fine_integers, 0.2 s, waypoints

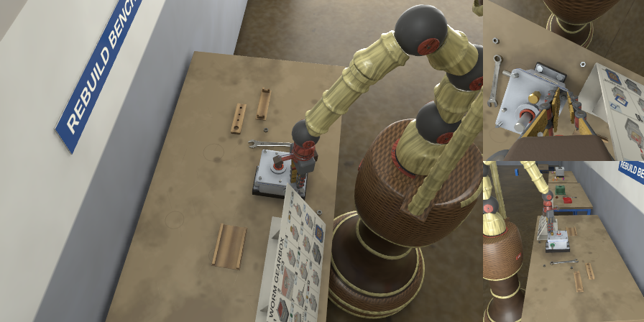R 342 262 150, 0 0 -100, -76 65 0, 16. Base. Camera 61 962 1465, 32 -43 -85, -84 -54 -4
34153,26189,14969,-13177,28464,29,1602,0,0,0

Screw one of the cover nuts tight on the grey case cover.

34032,26008,15241,-13276,28448,19,3102,-5,6,-1
